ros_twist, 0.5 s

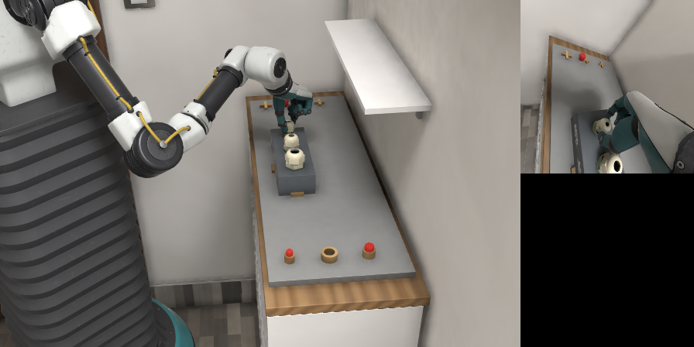R 459 -360 99, 0 0 -100, 98 19 0, 12, tips 14 28 124, 16 66 124, 7 43 72, -10 40 63, -21 39 57. Base. Camera -474 -1275 796, 57 62 -54, 72 -69 -3

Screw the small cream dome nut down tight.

twist: {linear: {x: 0.000, y: 0.001, z: 0.000}, angular: {x: 0.02, y: -0.02, z: -1.95}}
gripper: {position: 0.000}
thumb: {thumb_x: 0.001, thumb_y: 0.002, thumb_z: -0.001}
index: {index_x: 0.000, index_y: 0.000, index_z: 0.000}
middle: {middle_x: 0.000, middle_y: 0.000, middle_z: -0.008}
ring: {ring_x: 0.000, ring_y: 0.000, ring_z: -0.008}
little: {little_x: -0.001, little_y: 0.000, little_z: -0.004}
cmd_vel: {linear: {x: 0.000, y: 0.000}, angular: {z: 0.000}}
